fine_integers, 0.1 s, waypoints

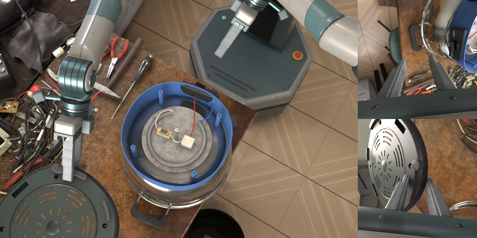R 995 -112 230, 65 22 -73, -69 -24 -69, 36. L 467 27 204, 45 -19 -87, 89 14 43, 50. Camera 1084 257 1270, -31 -19 -93, -53 85 0
99532,-11208,23006,-20096,14311,-5710,3565,46651,2724,20368,17784,19596,2291,5038

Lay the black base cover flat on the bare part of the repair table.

99529,-11229,22206,-19991,14202,-5694,1,46651,2714,19568,17738,19577,2368,5038
